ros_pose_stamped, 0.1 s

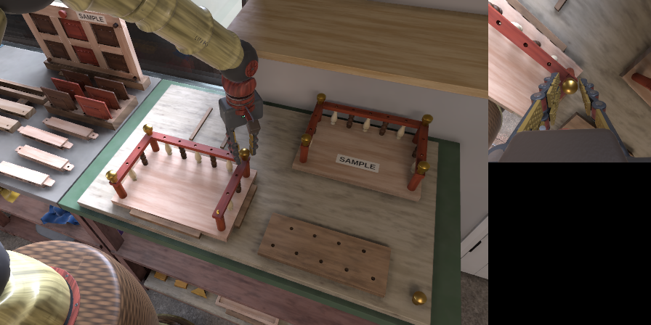R 490 -343 948, 1 0 -100, 49 -87 0, 35. Camera -93 -439 1623, 62 11 -77, 11 -99 -5
pose: {position: {x: 0.4898, y: -0.3429, z: 0.9476}, orientation: {x: 0.968, y: 0.251, z: 0.004, w: 0.001}}
gripper: {position: 0.0345}

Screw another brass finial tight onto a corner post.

pose: {position: {x: 0.4903, y: -0.3432, z: 0.9478}, orientation: {x: 0.879, y: 0.477, z: 0.000, w: 0.000}}
